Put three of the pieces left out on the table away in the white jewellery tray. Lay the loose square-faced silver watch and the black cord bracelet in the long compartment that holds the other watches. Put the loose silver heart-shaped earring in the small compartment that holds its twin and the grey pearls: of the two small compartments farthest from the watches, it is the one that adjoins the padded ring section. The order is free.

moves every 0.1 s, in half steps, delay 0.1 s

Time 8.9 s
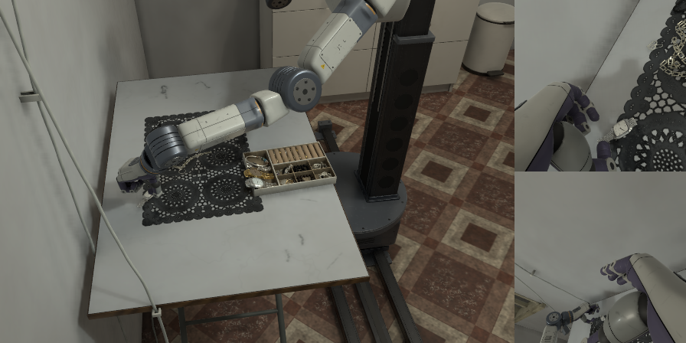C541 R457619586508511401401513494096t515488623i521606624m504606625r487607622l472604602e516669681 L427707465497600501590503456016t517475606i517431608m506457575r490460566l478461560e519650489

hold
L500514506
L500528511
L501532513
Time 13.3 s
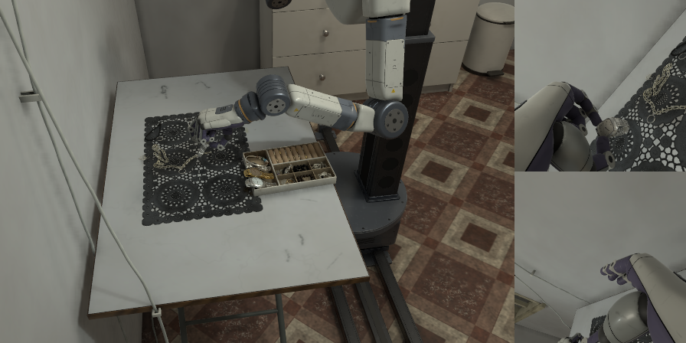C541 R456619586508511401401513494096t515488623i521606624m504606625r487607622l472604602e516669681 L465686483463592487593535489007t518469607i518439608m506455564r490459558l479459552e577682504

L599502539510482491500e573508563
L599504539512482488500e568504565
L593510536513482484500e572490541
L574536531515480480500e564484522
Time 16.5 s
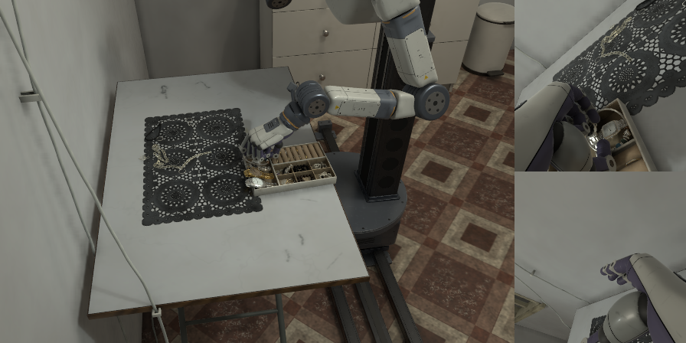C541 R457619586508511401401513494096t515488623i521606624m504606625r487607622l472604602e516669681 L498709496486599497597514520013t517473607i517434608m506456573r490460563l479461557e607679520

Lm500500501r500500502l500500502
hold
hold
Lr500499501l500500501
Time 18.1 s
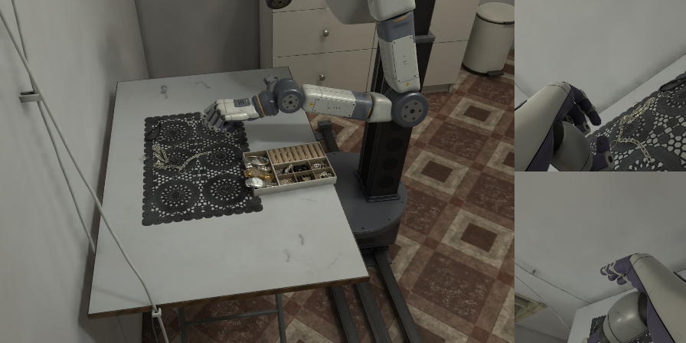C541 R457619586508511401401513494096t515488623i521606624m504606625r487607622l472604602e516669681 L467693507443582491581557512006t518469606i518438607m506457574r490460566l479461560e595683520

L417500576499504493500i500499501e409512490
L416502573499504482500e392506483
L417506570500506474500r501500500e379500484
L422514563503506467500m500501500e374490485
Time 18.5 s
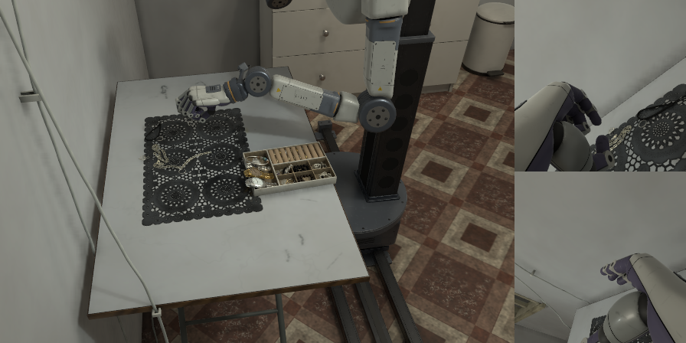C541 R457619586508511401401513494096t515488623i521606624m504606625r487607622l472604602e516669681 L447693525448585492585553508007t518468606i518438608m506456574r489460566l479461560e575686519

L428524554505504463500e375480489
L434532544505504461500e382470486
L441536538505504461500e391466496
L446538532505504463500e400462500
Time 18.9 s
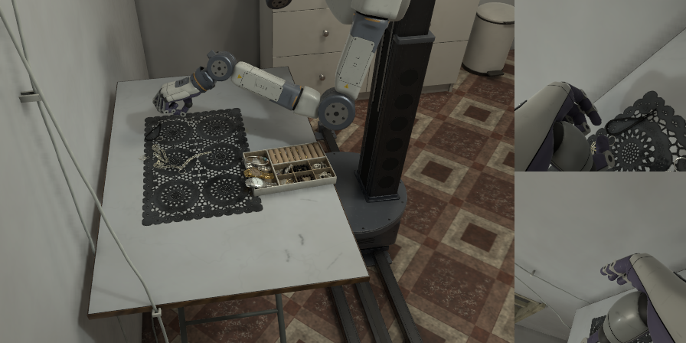C541 R457619586508511401401513494096t515488623i521606624m504606625r487607622l472604602e516669681 L433700536473596496596527506006t518468606i518438608m507457574r490460566l479461560e549682516

L454536527505504467500e413460496
L466528519505502476500e435464495
L479516509504500484500e460476498
L491506505e481490499
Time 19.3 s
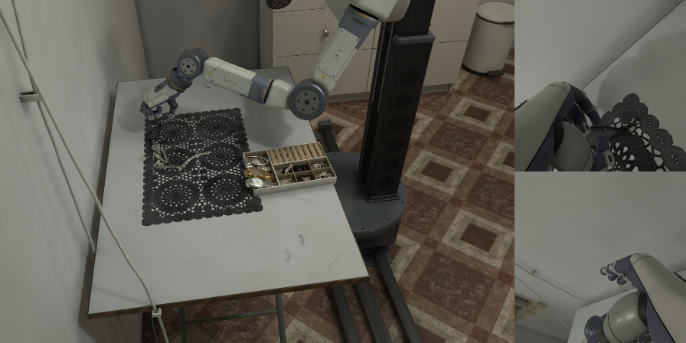C541 R456619586508511401401513494096t515488623i521606624m504606625r487607622l472604602e516669681 L425707541494600500600506505006t518468606i518438608m507457574r490460566l479461560e531674516

Le496498498
hold
hold
L498518506500502500500e498496495
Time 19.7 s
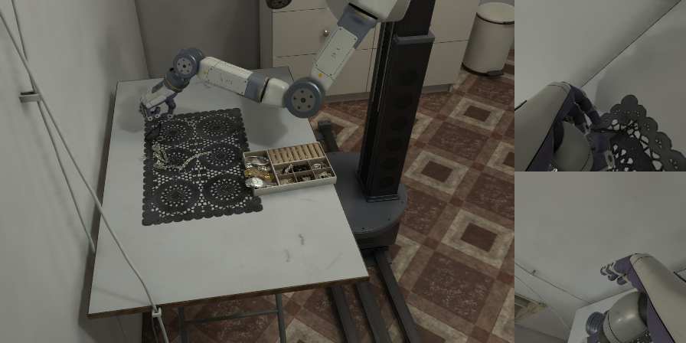C541 R457619586508511401401513494096t515488623i521606624m504606625r487607622l472604602e516669681 L425707542496600500600504505006t518468606i518438608m507457574r490460566l479461560e528673516

L495532511e494492489
L496532509500502500500e494496493
L498526506500502500500
L498520504
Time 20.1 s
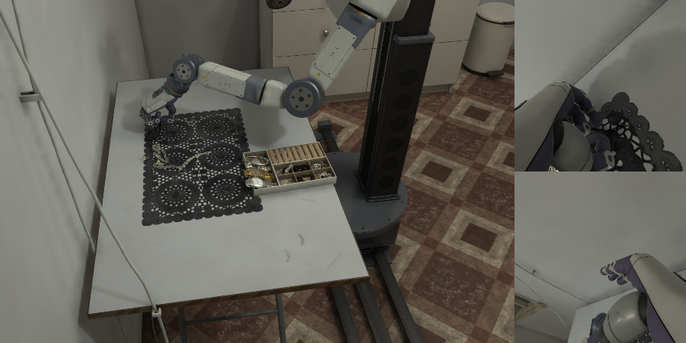C541 R456619586508511401401514494096t515488623i521606624m504606625r487607622l472604602e516669681 L424713543496600500600504504006t518468606i518438608m507457574r491460566l479461560e528672514

L499518502
L500512500
hold
hold
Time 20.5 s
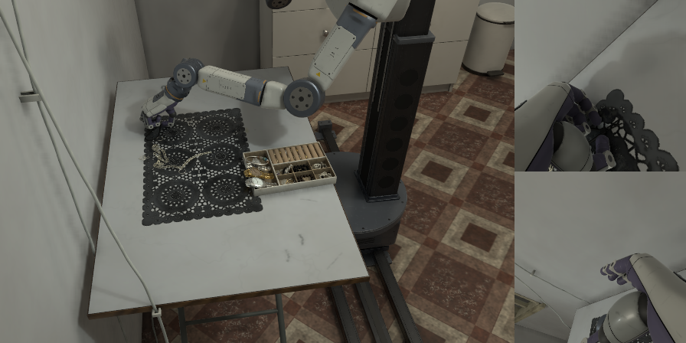C541 R457619586508511401401513494096t515488623i521606624m504606625r487607622l472604602e516669681 L424716544496600500600504503006t518468606i518438608m507457574r490460566l479461560e528672515

Lt500496501i501505500
hold
Lt500496500i500505500
L500502500i500505500
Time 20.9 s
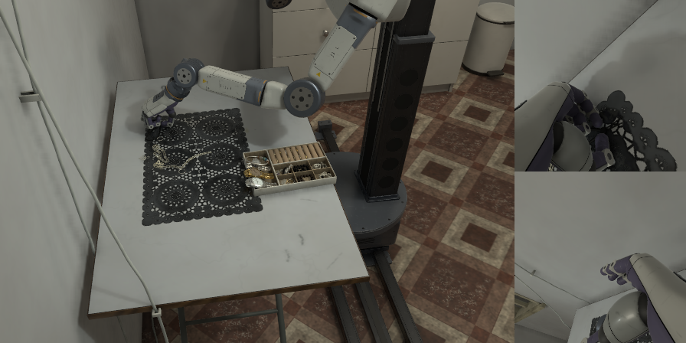C541 R457619586508511401401513494096t515488623i521606624m504606625r487607622l472604602e516669681 L424716544496600500600504503001t518465607i519442608m507457574r491460566l479461560e528672515

Li500505500
Lt500502500i500501500
Lt500498499i500503498m500500499r500500499l500500499
Lt500496498i501505497m500500497r500500497l500500497
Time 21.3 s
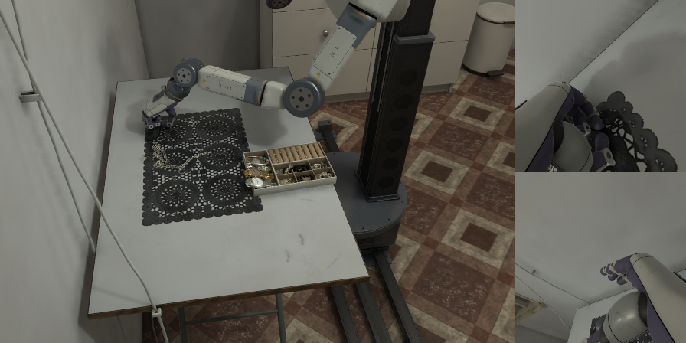C541 R457619586508511401401513494096t515488623i521606624m504606625r487607622l472604602e516669681 L424716544496600500600504503000t518466606i519444608m507457574r491460566l479461560e528672515

hold
Li501504498m500500497r500500497
Lm500500497r499500497l501500498
Lm500500497l501499498
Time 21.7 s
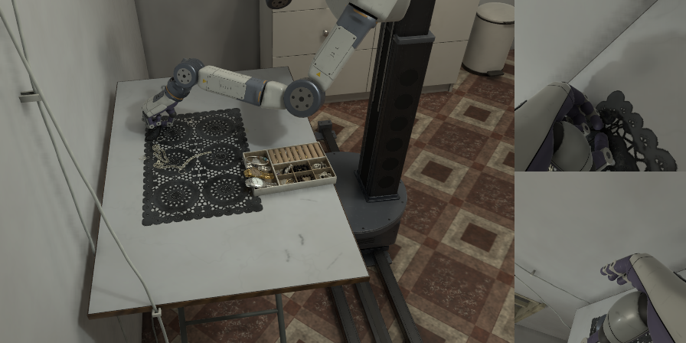C541 R457619586508511401401513494096t515488623i521606624m504606625r487607622l472604602e516669681 L424716544496600500600504503000t517465606i519445608m507457570r491460563l479461557e528672515

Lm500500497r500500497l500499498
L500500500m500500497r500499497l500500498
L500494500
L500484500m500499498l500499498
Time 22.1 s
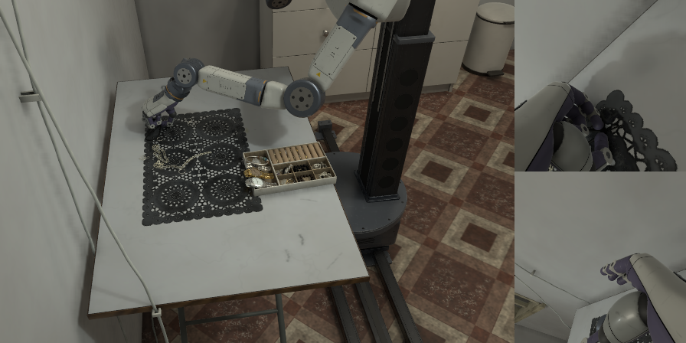C541 R457619586508511401401513494096t515488623i521606624m504606625r487607622l472604602e516669681 L424716544496600500600504503000t517465606i519445608m507457567r490459559l479460554e528672515

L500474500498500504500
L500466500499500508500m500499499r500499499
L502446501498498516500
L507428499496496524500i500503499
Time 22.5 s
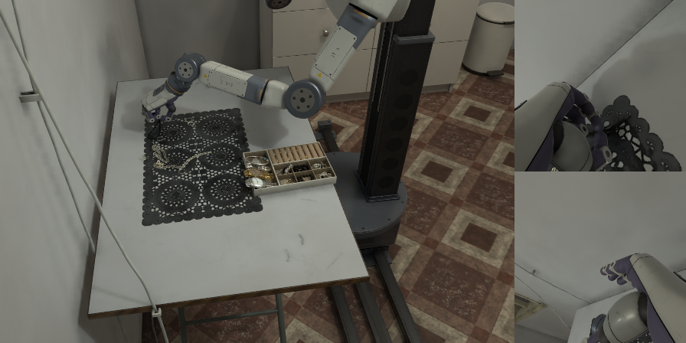C541 R456619586508511401401513494096t515488623i521606624m504606625r487607622l472604602e516669681 L424709544492600499600508503000t517462605i520448606m507456565r490458558l478459553e528673514

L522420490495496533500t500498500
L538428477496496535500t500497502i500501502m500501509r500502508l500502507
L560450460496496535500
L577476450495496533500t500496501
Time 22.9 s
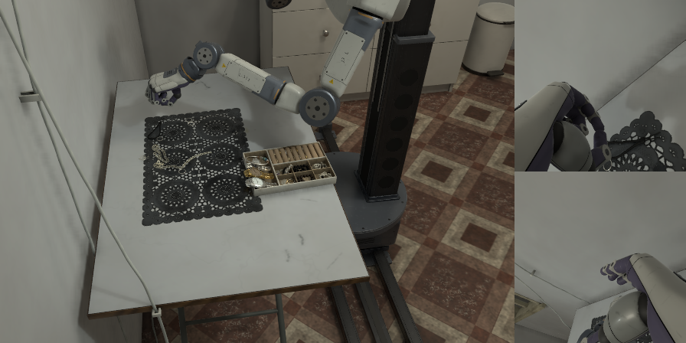C541 R456619586508511401401513494096t515488623i521606624m504606625r487607622l472604602e516669681 L429693540468595496595532506000t517461606i519448608m507457569r490460561l478461556e537676509

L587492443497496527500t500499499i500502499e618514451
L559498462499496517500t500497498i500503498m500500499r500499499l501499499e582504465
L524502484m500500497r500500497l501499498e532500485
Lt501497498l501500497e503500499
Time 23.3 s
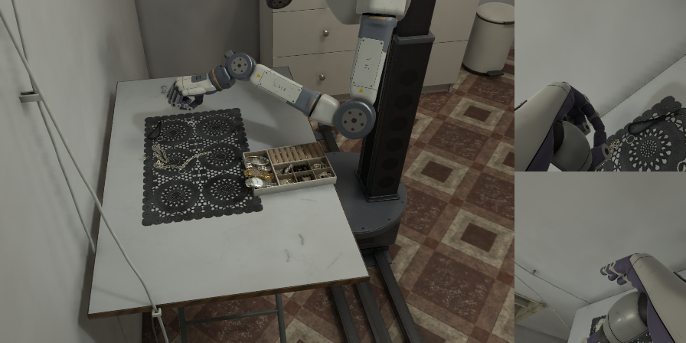C541 R457619585508511401401513494096t515488623i521606624m504606625r487607622l472604602e516669681 L443691531453588493588547508000t517460607i519449608m507457573r490460565l479461559e559679500

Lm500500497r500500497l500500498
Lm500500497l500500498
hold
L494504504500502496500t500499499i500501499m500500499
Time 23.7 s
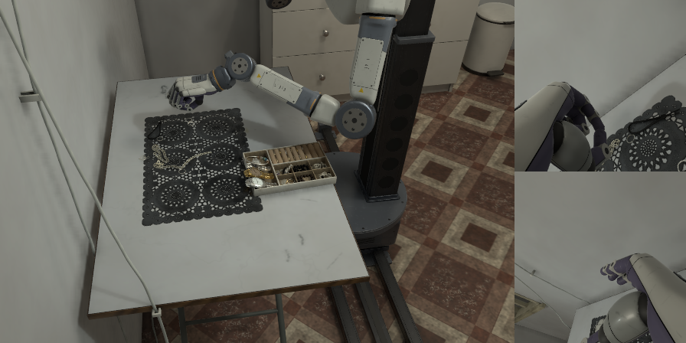C541 R457619586508511401401513494096t515488623i521606624m504606625r487607622l472604602e516669681 L442691531454588493588547508000t517460606i519449608m507457569r490460562l479460556e559679500

L485512511500504489500t500503500i500496500m499500502r500500502l500500502
L472520516501506483500t500508500i499490500m499499504r500499503l500501503
L461530525502508475500t500508501i499490500r500499503
L454536528503510471500t500506500m500500502r500500502l500500502
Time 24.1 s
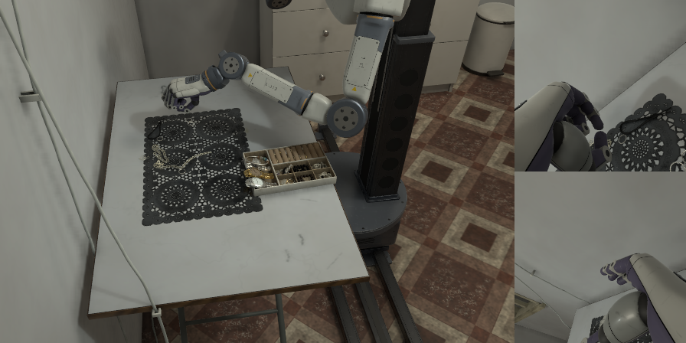C541 R457619586508511401401513494096t515488623i521606624m504606625r487607622l472604602e516669681 L438695534462592495592538505000t517464606i519443608m506456571r490459564l478461558e554678500

L450538531502512468500m500500502r500500502
L452536532502512468500r500501501
L455534531502512468500m500500502
L463528526502510475500
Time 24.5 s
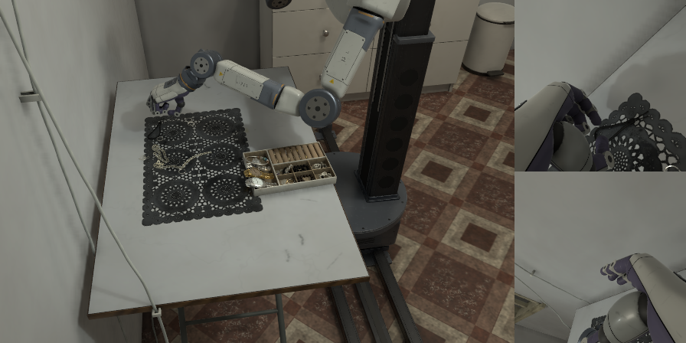C541 R456619586508511401401513494096t515488623i521606624m504606625r487607622l472604602e516669681 L429703540484599499599516497007t517468606i518438608m506456574r490460566l478461559e537674504

L472520516502506484500
L485512509502504490500
hold
hold
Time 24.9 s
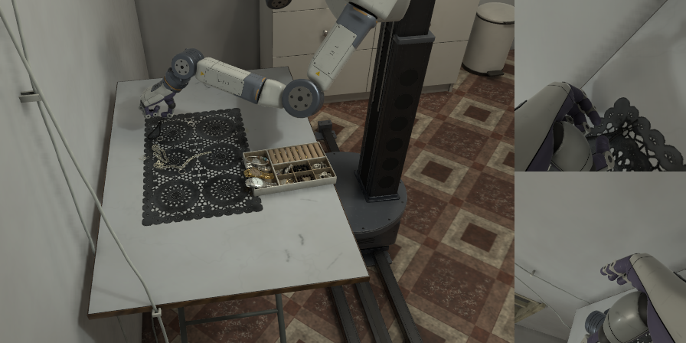C541 R456619586508511401401513494096t515488623i521606624m504606625r487607622l472604602e516669681 L424707544496600500600504493007t517468606i518438608m506456574r490460566l478461559e526669509

L499502502
L497516507
L496530514500504500500r500500501
L497532512
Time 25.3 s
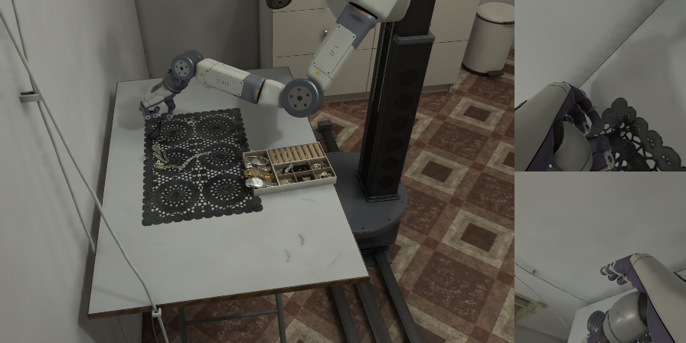C541 R457619586508511401401513494096t515488623i521606624m504606625r487607622l472604602e516669681 L424709545496600501600504493007t517468606i518438608m506456574r490460566l478461559e526669510

L498526506
L499522502
L500518500
L502512501
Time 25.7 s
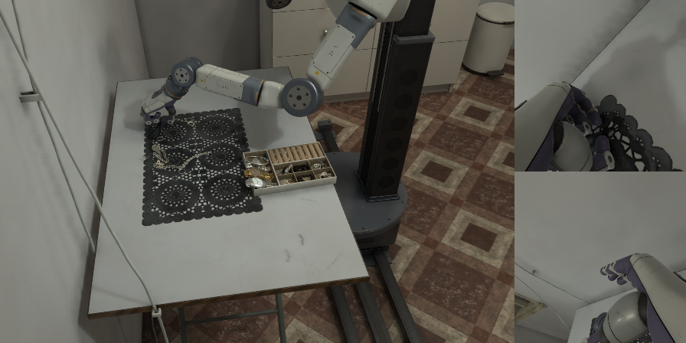C541 R457619586508511401401513494096t515488623i521606624m504606625r487607622l472604602e516669681 L424715546496600501600504491007t517468606i518438608m506456574r490460566l478461559e526670512

hold
hold
L500500500t500495500i500505500
hold
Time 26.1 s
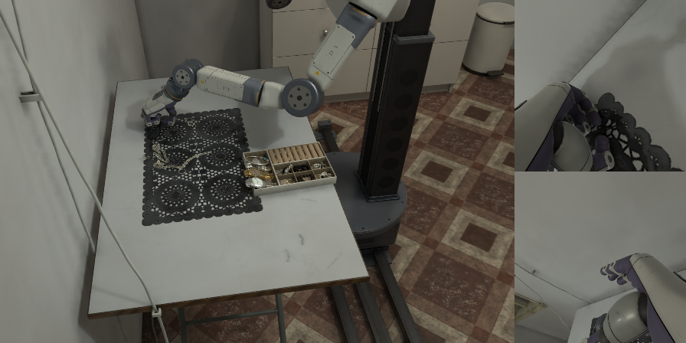C541 R457619586508511401401513494096t515488623i521606624m504606625r487607622l472604602e516669681 L424716546496600501600504491006t517468606i518438608m506456574r490460566l478461559e527671512

Li500505500
Li501505500
Li500505500
Lt500503500i500501499
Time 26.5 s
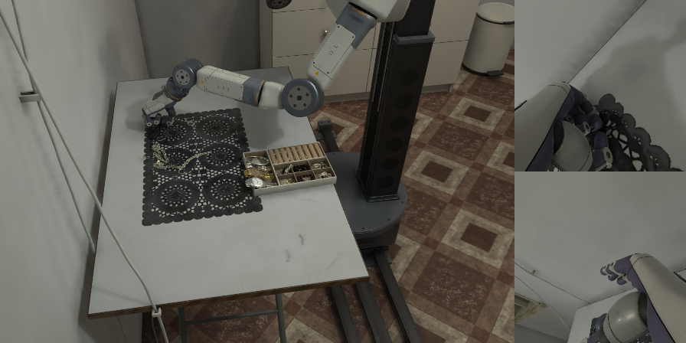C541 R457619586508511401401513494096t515488623i521606624m504606625r487607622l472604602e516669681 L424716546496600501600504491000t517464606i519443608m506456574r490460566l478461559e527671512

Lt501498499i501504498m500500498r500500498l501500499
Lt501496498i501505497m500500497r500500497l501500497
Lm500500497
Lm500500497r500500497
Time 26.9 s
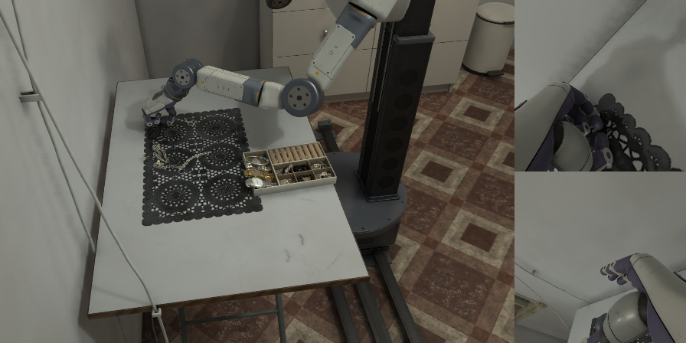C541 R457619586508511401401513494096t515488623i521606624m504606625r487607622l472604602e516669681 L424716546496600501600504491000t518465606i519445608m506456572r491460564l479461557e527671512

Lm500500497r500500497l500500498
Lm500500497l500500498
Lm500500497r500500497l500500498
L500502500m500500497l500499498
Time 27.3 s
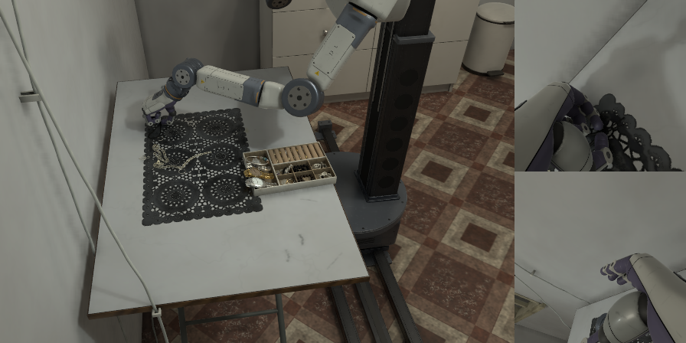C541 R457619586508511401401513494096t515488623i521606624m504606625r487607622l472604602e516669681 L424715546496600501600504491000t518465606i519445608m506456569r491460561l479461555e526670512

L500494500
L500486500m500500497r499499498l500499498
L500474500500500504500
L500466500499500508500
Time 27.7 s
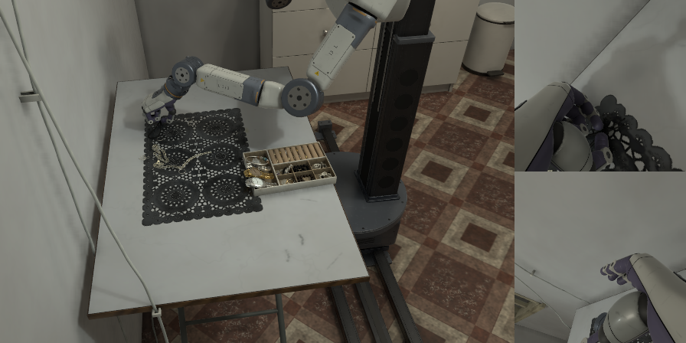C541 R456619586508511401401513494096t515488623i521606624m504606625r487607622l472604602e516669681 L424713546496600501600505491000t518465606i519445608m506456565r490460559l479460553e526670512

L503444499498498516500r500498499l500499500
L507424499496494526500
L522420490497492533500
L540430477496492535500
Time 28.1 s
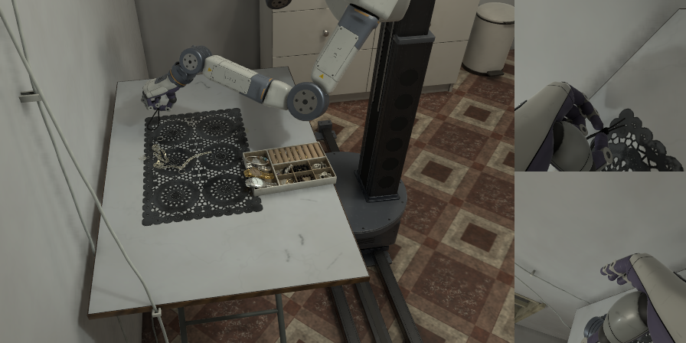C541 R456619586508511401401513494096t515488623i521606624m504606625r487607622l472604602e516669681 L424700546480598498598519493000t518465606i519445608m506456564r490458557l478459552e530672509

L561454458497492533500e587522452
L577478445498494532500
L589494437499494528500
L591500436499494523500
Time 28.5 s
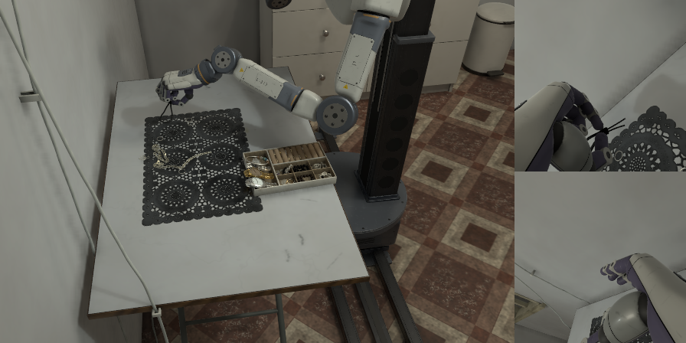C541 R456619586508511401401513494096t515488623i521606624m504606625r487607622l472604602e516669681 L437691536458590494591542498000t518465606i519445608m506456564r490458557l478458552e547676500

L591502436500492520500
L589504437500492515500
L590504435501494509500
L587502436502494505500
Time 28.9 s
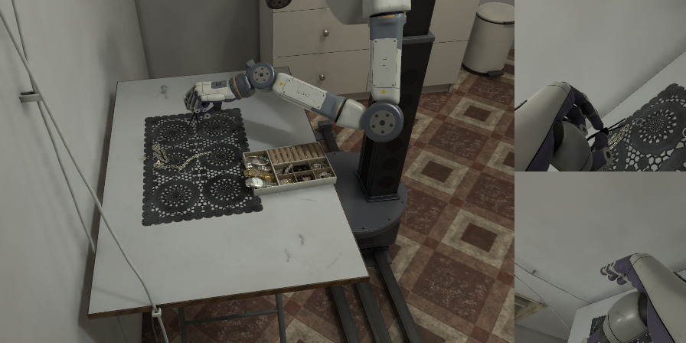C541 R456619586508511401401513494096t515488623i521606624m504606625r487607622l472604602e516669681 L456691523446584492584554503000t518465606i519445608m506456564r490458557l478458552e574676493

L585502436503494503500
L584502438504492500500
L585502436504492495500e591440468
L585500436504492491500e584428465
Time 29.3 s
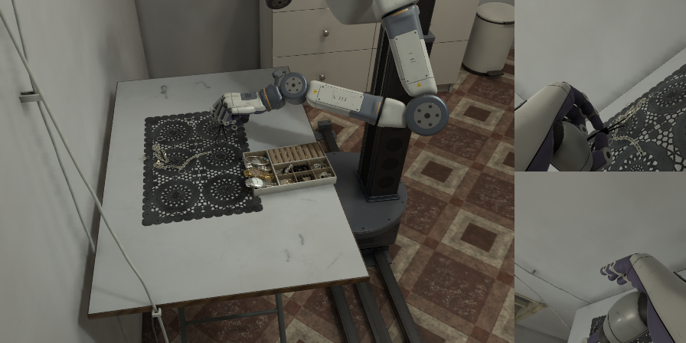C541 R457619586508511401401513494096t515488623i521606624m504606625r487607622l472604602e516669681 L475691509446584492583555508000t518465606i519445608m506456564r490458557l478458552e597668487

L585500436504494486500
L582504439504494484500
L577516441506492481500
L567532448505490478500
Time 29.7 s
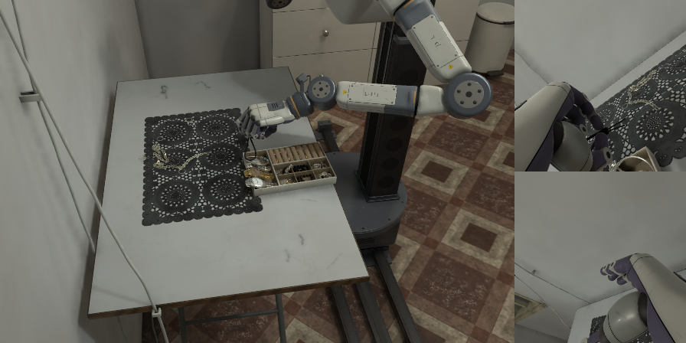C541 R457619586508511401401513494096t515488623i521606624m504606625r487607622l472604602e516669681 L493692496454589493588546514000t518465606i519445608m506456564r490458557l478458552e614651480

L539546469504492480500
L514554488502496486500
L499546497501498492500
L500534500
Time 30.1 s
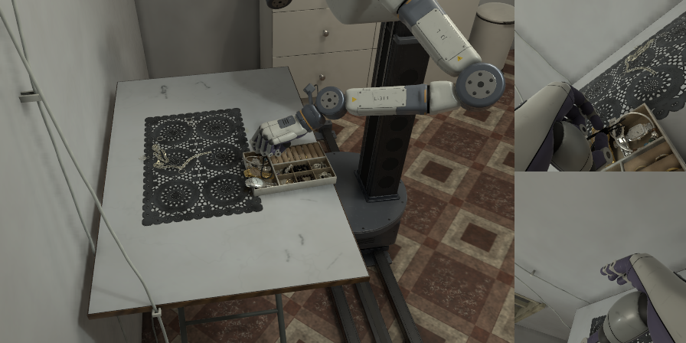C541 R456619586508511401401513494096t515488623i521606624m504606625r487607622l472604602e516669681 L501702490466594493592535519000t518465606i519445608m506456564r490458557l478458552e618644478

L501526503
L501524503
L499514502
hold
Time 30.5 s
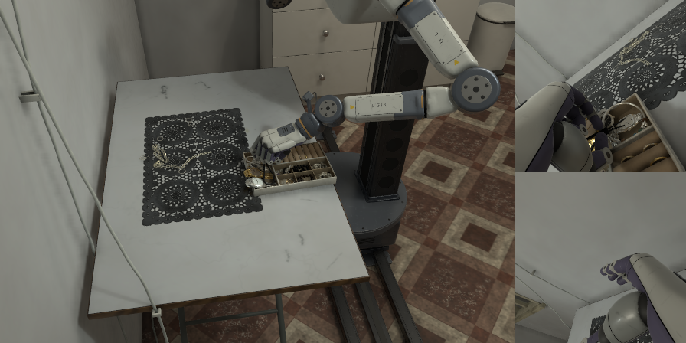C541 R457619586508511401401513494096t515488623i521606624m504606625r487607622l472604602e516669681 L501707491466594493592534519000t518465606i519445608m506456564r490458557l478458552e618648480

hold
hold
L500500500t500498499i500502499
Lt500499500i500501500
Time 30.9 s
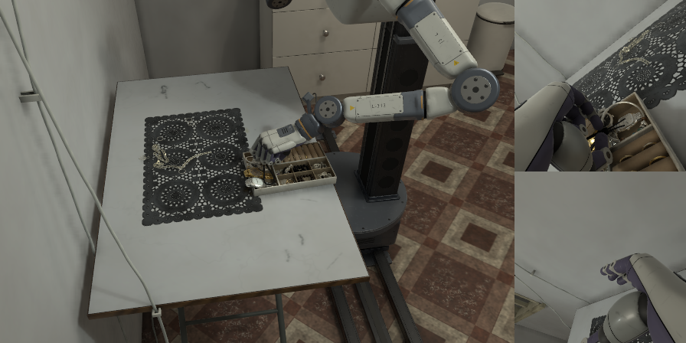C541 R457619586508511401401513494096t515488623i521606624m504606625r487607622l472604602e516669681 L501707491466594493592534519000t518465606i519445608m506456564r490458557l478458552e618649480

Lt500502500i500498500
Lt500504501i499496500
Lt500504500i499495500m500500501
Lt500501500i499496500m500501505r500500503l501502503
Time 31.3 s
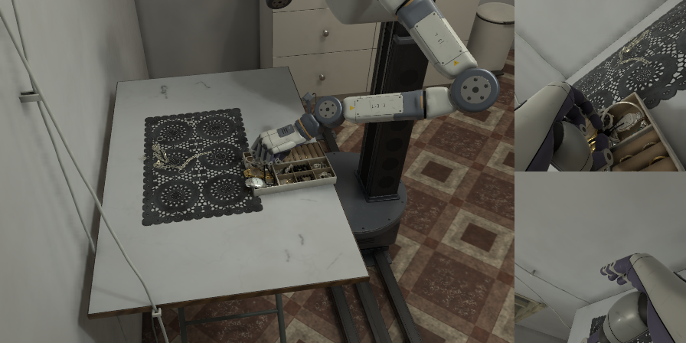C541 R457619586508511401401513494096t515488623i521606624m504606625r487607622l472604602e516669681 L501707491466594493592534519003t517467607i518443608m506456564r490458557l478458552e617649480

Lm500500506r500500504l500501503
Li500499500m500500506l500501502
Lm500500502r500500503l501502503
Lm500500502l501502503
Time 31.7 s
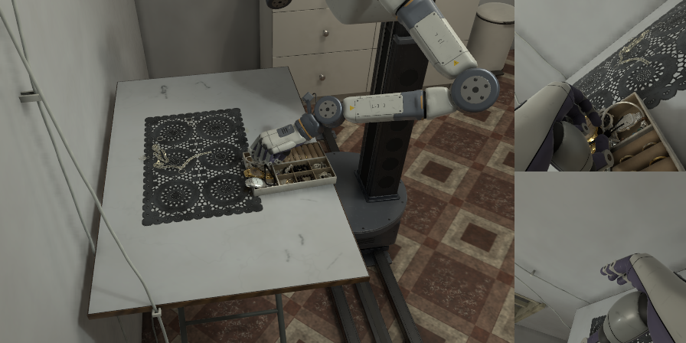C541 R457619586508511401401513494096t515488623i521606624m504606625r487607622l472604602e516669681 L501707491466594493592534519004t517467606i518439608m506457571r490458561l478460555e617649480

Lm500500502r500500502
Lr500500502
Lm500500502l500500501
L498492499499498502500t500504501i499496500m500500502r500501501e500498496
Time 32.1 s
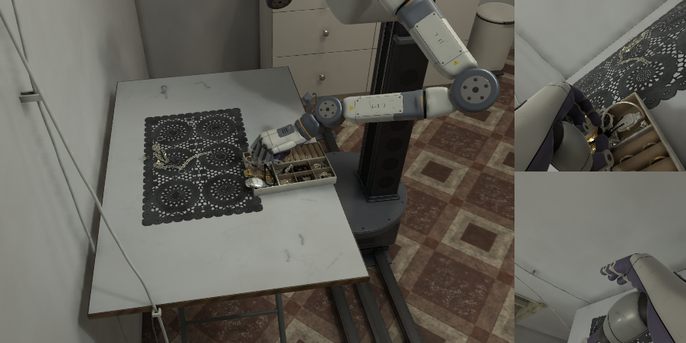C541 R457619586508511401401513494096t515488623i521606624m504606625r487607622l472604602e516669681 L501707491466594493592534519004t517467606i518439608m506457573r490458564l479462558e617649480

L493476497498498504500r500501501l500499501e500496496
L480466496498494510500t500504500e501514513
L464466494496486520500r500501501e499550545
L451468493496480526500
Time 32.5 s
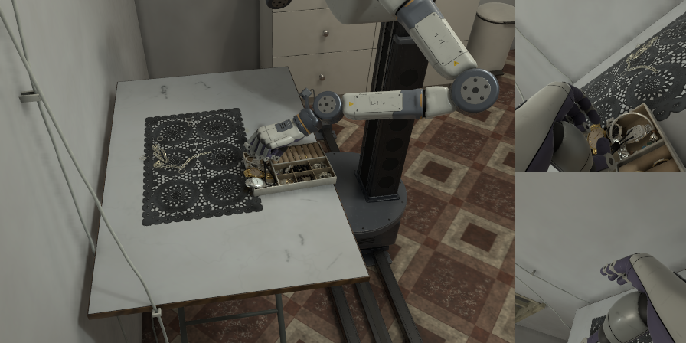C541 R457619586508511401401513494096t515488623i521606624m504606625r487607622l472604602e516669681 L498702490462592491589539522010t517471607i517435608m506457574r490459565l479461559e617649481

L445468492497480529500
L437470495498480532500
L429476503500478530500
L423484514504476528500
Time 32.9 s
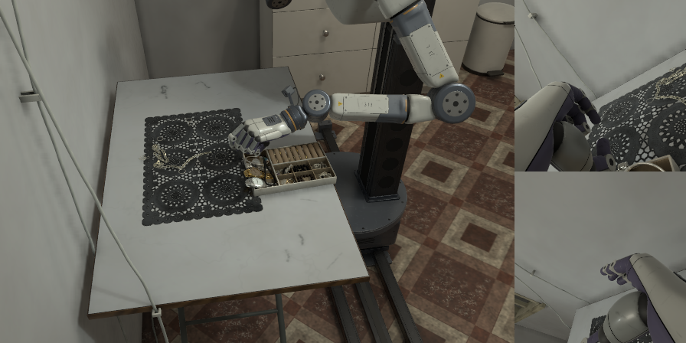C541 R457619586508511401401513494096t515488623i521606624m504606625r487607622l472604602e516669681 L484695488445581482574558534011t517472606i517435608m506457574r490460566l479461559e614667497

L417488522507474525500e413580620
L410494530511474520500e402562591
L405498536516476513500e392540546
L402498537518474503500e383524510
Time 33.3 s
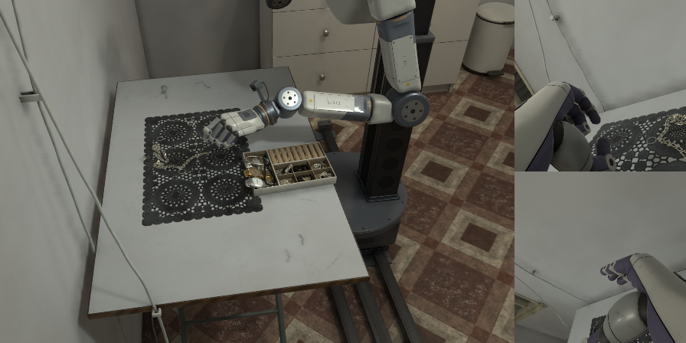C541 R457619586508511401401513494096t515488623i521606624m504606625r487607622l472604602e516669681 L468693492437574476558566548011t517472606i517435608m506457574r490460566l479461559e596683520

L404498534523476492500e374510487
L412500530524478484500e373500478
L422504526522480479500e377490479
L432510522519482475500e384482482
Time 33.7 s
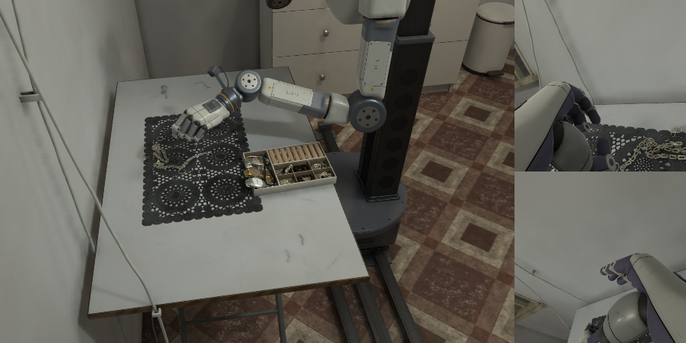C541 R456619586508511401401514494096t515488623i521606624m504606625r487607622l472604602e516669681 L446693500445581478550553569011t517472607i517435608m506457574r490460566l479461559e569686519

L438514518520482474500e390474483
L444518516520482474500e394468489
L447520513519484471500e399464497
L450524512517486470500e405460504
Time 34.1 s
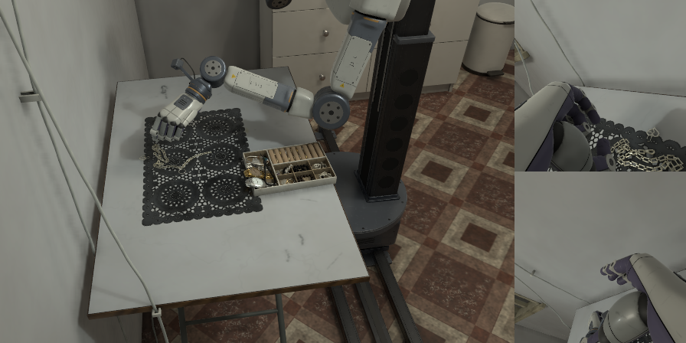C541 R456619586508511401401513494096t515488623i521606624m504606625r487607622l472604602e516669681 L434697504464592484547532582011t517472607i517435608m506457574r490460566l479461559e545681516

L453528509515486469500e408454507
L456530508514484471500e414448508
L458530507513484473500e418446516
L465524505512488477500
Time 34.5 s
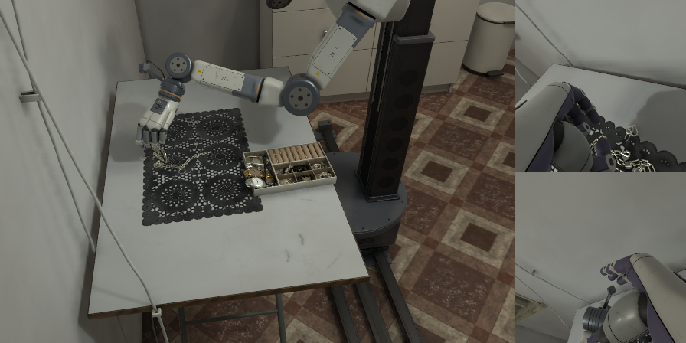C541 R457619586508511401401513494096t515488623i521606624m504606625r487607622l472604602e516669681 L424704506487599492542513590011t517472607i517435608m506457574r490460566l479461559e526672517

L477518503508492482500
L487510501505496489500
L496504500
hold
